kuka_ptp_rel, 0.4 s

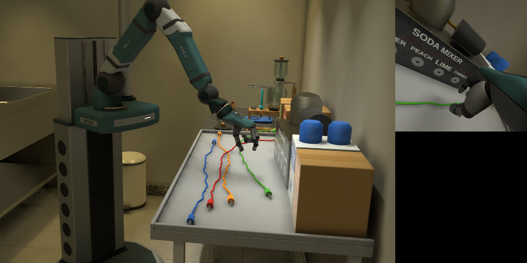R joints -18 30 120 -18 3, 589 191 118, 17 9 -98, 95 27 19, 19, tips 15 23 124, 15 70 125, 6 43 74. Torso joints 593. Base. Camera 1432 -1040 540, -64 73 -24, 75 66 2

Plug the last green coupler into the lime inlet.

PTP_REL {A1 4.35, A2 8.96, A3 -12.19, A4 1.59, A5 -31.81}
GRIP(18.8)
